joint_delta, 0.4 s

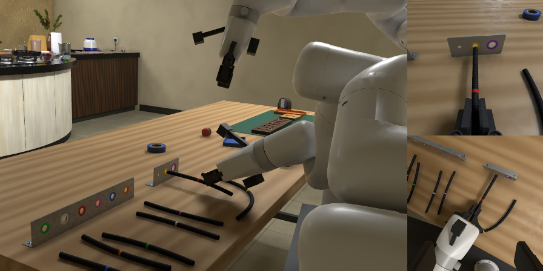R joints 27 -45 -19 134 0 75 0, 371 -277 1102, 18 27 -95, 23 -95 -23, 89. L joints 93 51 -14 85 110 -46 -57, 366 -222 869, 82 -23 -53, -28 -96 0, 8. Camera 92 749 1214, 29 -93 -23, -95 -31 5

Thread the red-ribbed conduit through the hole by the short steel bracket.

L480510505477500505483492
